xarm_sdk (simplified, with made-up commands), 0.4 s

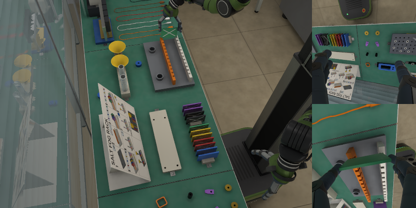R 334 -693 129, 10 19 -98, -97 24 -6, 100, tips 0 -54 146, 12 56 147, -12 69 147. L 367 337 372, 10 -26 -96, 24 94 -23, 126, tips 0 75 145, 12 -74 147, -12 -74 147. Base. Camera 807 560 1299, -17 -54 -83, -95 30 0
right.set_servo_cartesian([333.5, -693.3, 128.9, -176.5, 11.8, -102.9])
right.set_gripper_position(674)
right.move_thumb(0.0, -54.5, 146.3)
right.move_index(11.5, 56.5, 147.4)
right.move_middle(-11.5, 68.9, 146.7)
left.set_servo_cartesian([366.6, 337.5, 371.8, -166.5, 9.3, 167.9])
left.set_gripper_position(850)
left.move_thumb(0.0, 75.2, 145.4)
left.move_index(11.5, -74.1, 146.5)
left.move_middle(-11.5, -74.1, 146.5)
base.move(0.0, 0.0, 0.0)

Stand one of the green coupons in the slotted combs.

right.set_servo_cartesian([330.6, -689.3, 118.4, -176.4, 12.2, -103.1])
right.set_gripper_position(576)
right.move_thumb(0.0, -40.6, 147.0)
right.move_index(11.5, 36.4, 148.1)
left.set_servo_cartesian([366.6, 337.8, 371.8, -166.5, 9.3, 167.9])
base.move(0.0, 0.1, 0.0)
